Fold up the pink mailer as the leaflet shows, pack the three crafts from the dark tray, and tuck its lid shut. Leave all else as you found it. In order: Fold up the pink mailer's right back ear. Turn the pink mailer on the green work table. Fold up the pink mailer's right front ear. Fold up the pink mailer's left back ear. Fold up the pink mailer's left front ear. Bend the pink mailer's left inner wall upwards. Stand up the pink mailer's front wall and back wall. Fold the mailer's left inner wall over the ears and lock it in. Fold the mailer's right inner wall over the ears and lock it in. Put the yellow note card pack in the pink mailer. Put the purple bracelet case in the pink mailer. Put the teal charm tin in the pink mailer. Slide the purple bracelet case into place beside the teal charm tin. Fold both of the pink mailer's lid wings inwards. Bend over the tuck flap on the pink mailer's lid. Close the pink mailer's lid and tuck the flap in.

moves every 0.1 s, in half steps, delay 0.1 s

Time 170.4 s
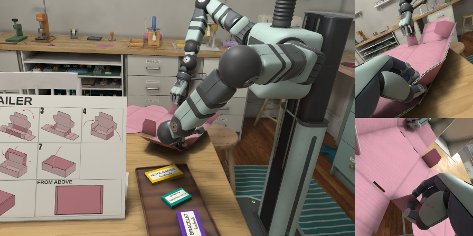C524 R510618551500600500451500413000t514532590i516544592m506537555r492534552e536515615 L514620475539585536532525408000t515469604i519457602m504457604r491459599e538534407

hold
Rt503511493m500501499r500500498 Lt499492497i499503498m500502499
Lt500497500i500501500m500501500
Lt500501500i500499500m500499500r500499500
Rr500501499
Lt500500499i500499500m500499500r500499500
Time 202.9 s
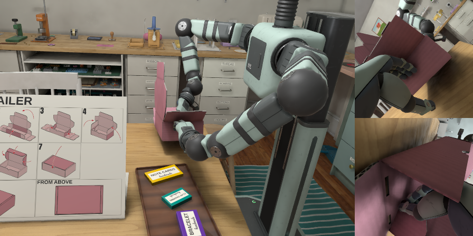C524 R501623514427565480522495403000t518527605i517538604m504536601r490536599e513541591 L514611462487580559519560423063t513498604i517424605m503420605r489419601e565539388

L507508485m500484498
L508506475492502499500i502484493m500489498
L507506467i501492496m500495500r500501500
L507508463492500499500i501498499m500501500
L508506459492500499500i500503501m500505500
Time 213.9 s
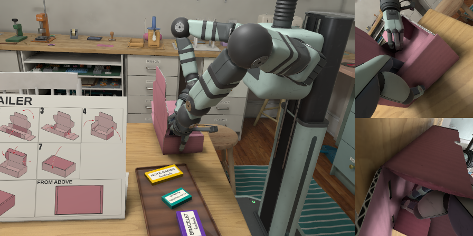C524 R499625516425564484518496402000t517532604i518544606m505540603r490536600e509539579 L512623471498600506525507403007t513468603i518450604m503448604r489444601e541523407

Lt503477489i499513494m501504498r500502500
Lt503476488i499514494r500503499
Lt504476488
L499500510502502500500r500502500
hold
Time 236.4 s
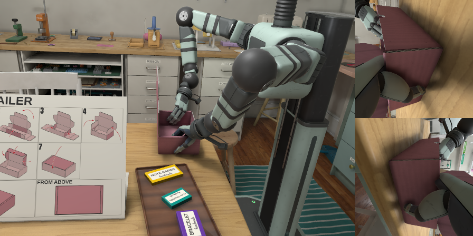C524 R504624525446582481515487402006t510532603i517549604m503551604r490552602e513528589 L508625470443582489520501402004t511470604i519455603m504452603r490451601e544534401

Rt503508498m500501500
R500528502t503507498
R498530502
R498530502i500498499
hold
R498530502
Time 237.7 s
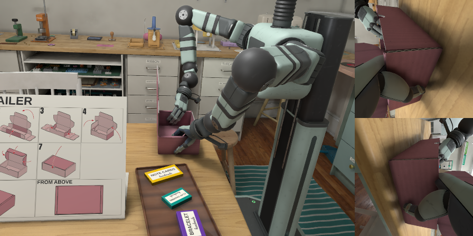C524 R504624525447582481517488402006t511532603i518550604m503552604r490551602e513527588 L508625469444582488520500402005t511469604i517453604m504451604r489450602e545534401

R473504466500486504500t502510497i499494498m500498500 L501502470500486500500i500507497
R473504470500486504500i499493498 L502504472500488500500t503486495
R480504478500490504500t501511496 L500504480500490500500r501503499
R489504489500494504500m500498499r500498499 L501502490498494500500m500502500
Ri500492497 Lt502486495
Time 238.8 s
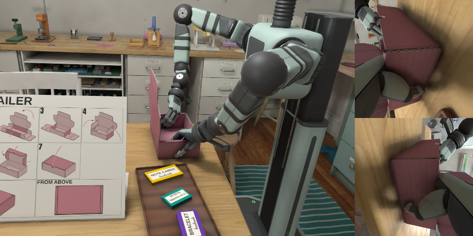C524 R498624518448582475528488405006t512532603i518550605m503551604r490551602e512525581 L508625463445582485528502404005t511470604i517453604m504451604r490450602e549535397

L501510494515526507500i500504498
L501518494510520505500i500503499m500499500
L501524494t502485496
L501526492i500501500r500501500
L501526492
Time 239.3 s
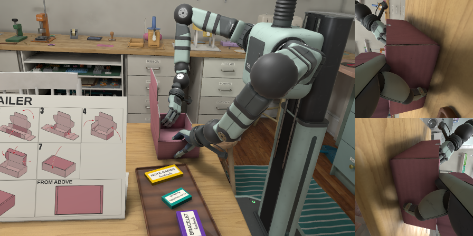C524 R498624518448582475528489405006t512532603i518550605m503551604r490551602e511525581 L508624464442581501514511402008t511474605i517456603m504451604r490451602e552535395

Rt500511496r500498499
hold
L501526492
L501530492
L501534492
L501534492
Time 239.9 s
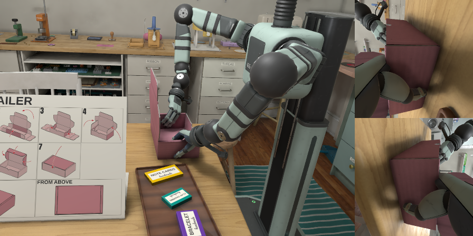C524 R498624518448582475528489405006t512532603i518550605m503551604r489551602e511525581 L508625464443582501514511402008t510474605i517456604m504451604r490452602e552535395

hold
hold
R496502498t499506498i500496499m500499500r500499500 L501518490t504486496i500499500m500499500
R496500498t500501500i500499500m500499500r500500501 L501506490t503494498i500494501m500495501r500495500
Rt500499500i500501500m500501500r500501500 L499504492t503503499i500488501m500492501r500491500
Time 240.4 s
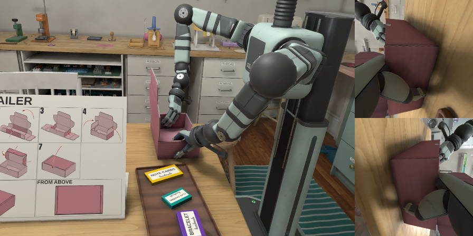C524 R498624518448582475528489405006t512532603i518550605m503551605r489551602e511525581 L509625464443582501514511402008t510474605i517455604m504451604r490452602e552535395

R496498500 L502504496t502507499i500488501m500492501r500491500
R498488502t500499500i500501500m500501500r500501499 L504496496t501507500r500493500e515506489
R500480502t500499500m500502500r500502500 L504486496
R500482502t500495500i500504500m500505500r500505500 L504486498t500502500
Rt500491501i499508500m500507500r500507500
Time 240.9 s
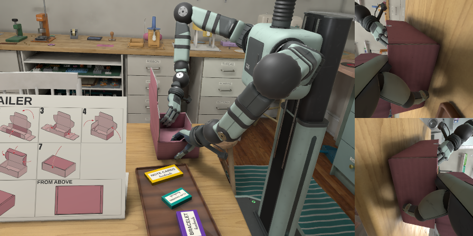C524 R498622517447581475528489405010t512531604i518553605m503553605r489553602e512523581 L508623463442581502512511401026t513480604i517442605m504442605r490441602e555534394

Rt501491500i499506499m500505500r500505500 Lt500499500
R502500500i500503500
R502498500t501497500 L500498502
R502492500e500496504 L500490502e498494500
R502478500e498482504 L502476502e498480500
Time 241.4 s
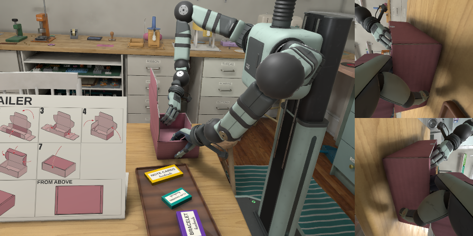C524 R498621517447581475528489405026t513521604i518559605m503559605r489559602e512522582 L508622463441581503511512401026t513480604i517442605m504441605r490441602e556534393

R502462502t500499500e498466500 L502462502e496464502
R502452502e500454498 L502452500e496452502
R502444502e504446498 L502444500e502446500
R502448500e502450500 L502448502e502452500
R502454502e500456498 L502454502e498456500
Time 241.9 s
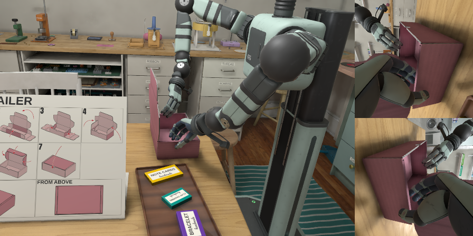C524 R497610517447581475528489405027t513520604i518559605m503559605r489559602e513512582 L508612463441581503511512401026t513480604i517442605m504441605r490441602e556524393

R500456502e498460498 L502456500e496456502
R500456502e498458498 L500454500e496454502
R502456500e498458498 L502454502e496456502
R504458500e498462498 L502458502e494458503
R502468502e496470498 L502468502e490466505
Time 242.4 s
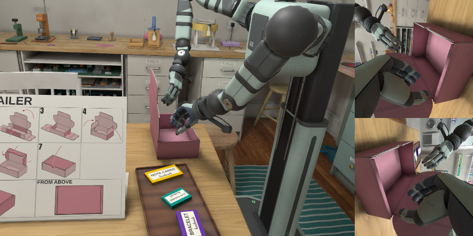C524 R497598517447581475528489405027t513520604i518559605m503559605r489559602e513499582 L508600463441581503511512401026t513480604i517442605m504441605r490441602e556511393

R502484502 L502484500
hold
hold
hold
L502498502
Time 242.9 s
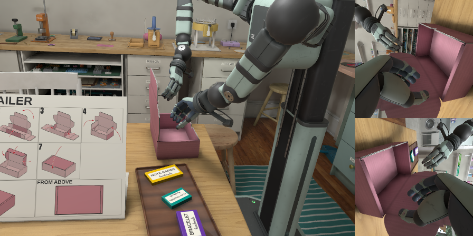C524 R498594517447581475528489405027t513520604i518559605m503559605r489559602e513495582 L508596463441581503511512401026t513480604i517442605m504441605r490441602e556507393

L502498502t500501500i500499500m500499500r500499500
R503496512501510486500 L507498483501494492500t500505500i500495500m500495500r500496500
R502496524501524466500 L510498459502488482500t500508500i500492500m500492500r500493500
R501490532500532454500 L513498443504484474500t500510500i500490500m500490500r500490500
R497486534502532452500 L511502437504484472500t500511500i500489500m500489500r500489500
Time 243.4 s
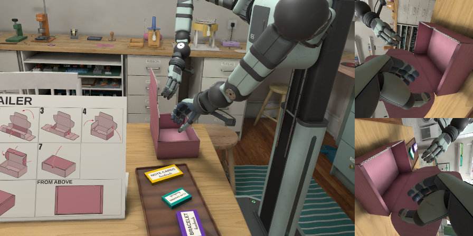C524 R498594521458589481516486402027t513520604i518559605m503559605r489559602e514493583 L510596457448585501518512402037t513485604i517435605m504435605r490435602e559505392

R493484535502534452500 L505508437504484472500t500512500i500489500m500489500r500489500
R489484535502534452500 L499514440504484472500t500512500i500489500m500489500r500489500
R487482537502534450500 L489522443503482470500t500512500i500491500m500489500r500490500
R489482537502534450500 L481528447502482472500i500493500r500493500
R489484535504534451500 L474536458502484472500r500496500
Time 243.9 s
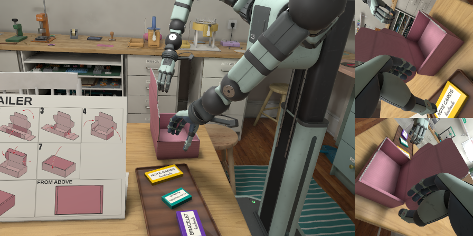C524 R497590530497599490479489403027t513520604i518559605m503559605r489559602e518484585 L510600441473596498536509407073t512504605i517419605m503418605r489418602e564500391

R487484535504532451500 L465540471504484472500
R490488525501524466500 L460546483504484472500
R497494512501512484500 L457548494504482472500
L472532500502488482500
L488512501501494492500
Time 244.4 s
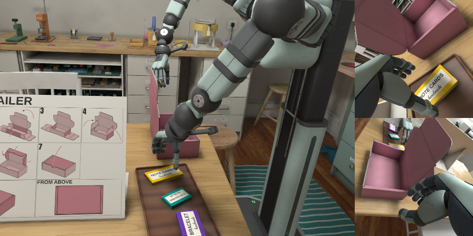C524 R495587536524597490458501409027t513520604i518559605m503559605r489559602e520482588 L501612435498600499551500414077t512506605i518416605m503416605r489416602e550505397

hold
hold
L502498502
hold
R500500502
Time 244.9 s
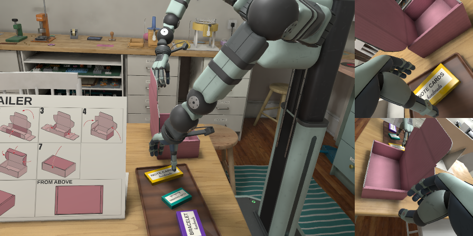C524 R495587536524597490458501409027t513520604i518559605m503559605r489559602e520482588 L500612435500600500552500414077t512506605i518416605m503416605r489416602e548506398

R500500504 L502498502
R502500504 L504498504
hold
hold
hold
L501526506t500498500i500503500m500503500r500502500
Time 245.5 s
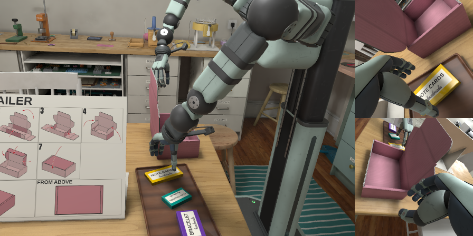C524 R495587536524597490458500409027t513520604i518559605m503559605r489559602e520482588 L500612435500600500552500414077t512506605i518416605m503416605r489416602e548506398

L499552510i500502500m500501500r500503500
L499554508t500494501i500504501m500502500r500502500
L500536502t500499500i500501500
L505518493t500498500i500502500
L511506487t500502499i500499499
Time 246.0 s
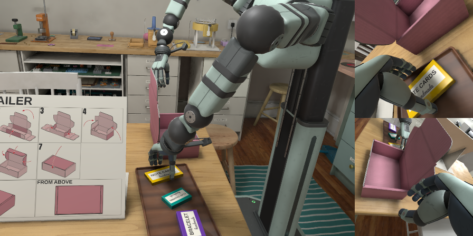C524 R495588536524597490458501409027t513520604i518559605m503559605r489559602e520482588 L500622436500600500552500414070t513502605i517420606m503418605r489418602e544514401

L514500481t500501500i500499500
L513500483t500501500
L505504493
L500508502
L499506506
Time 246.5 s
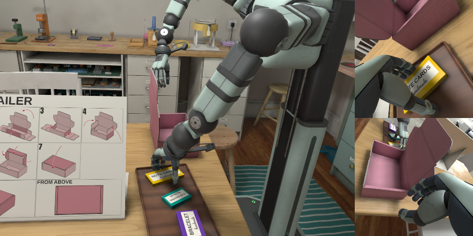C524 R495587536524597490458501409027t513520604i518559605m503559605r489559602e520482588 L502624433500600500552500414072t513503605i517418605m503418605r489418602e546515399

hold
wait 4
L502498500
hold
hold
L502498500
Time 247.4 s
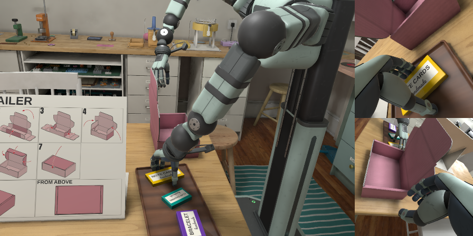C524 R495587536524597490458501409027t513520604i518559605m503559605r489559602e520482588 L502625433500600500552500414072t513503605i517419605m503418605r489418602e545516400

hold
Li500501500m500502500r500502500
Lt500496500i500505500m500505500r500505500
Lt500492500i500508500m500508500r500508500
Lt500490500i500510500m500510500r500510500
Lt500490500i500510500m500511500r500511500
Lt500490500i500510500m500510500r500510500
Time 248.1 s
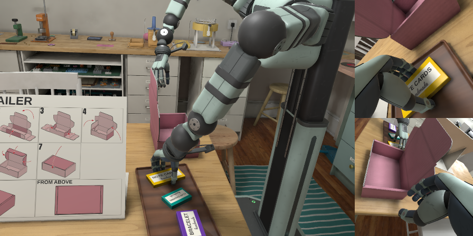C524 R495587536524597490458501409027t513520604i518559605m503559605r489559602e520482588 L502625433500600500552500414054t513495605i517428606m503428605r490428602e545516400

Lt500500499i500499500m500499500r500501500
Lt500495500i500500499m500499500r500500499
Lt500489500i500502500
Lt500488500i500505500m500503499r500501500
Lt499488499i500507500m500505499
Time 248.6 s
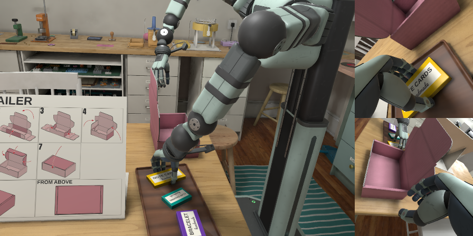C524 R495587536524597490458501409027t513520604i518559605m503559605r489559602e520482588 L502625433500600500552500414052t513493605i517429605m503429606r489430602e545516400

hold
hold
hold
L502482502e507492491
L506462501500496500500
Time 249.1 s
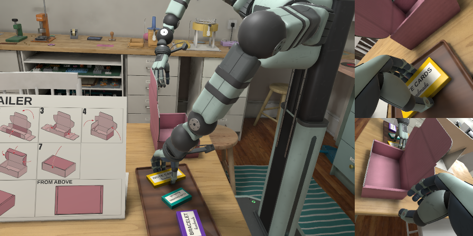C524 R495587536524597490458501409027t513520604i518559605m503559605r489559602e520482588 L502624433500600500552500414051t513493604i517430605m503430605r489430602e545516400

L530434503500478500500
L557416513500458500500
L562410541500446500500
L552420568500444500500
L530442594500446498500
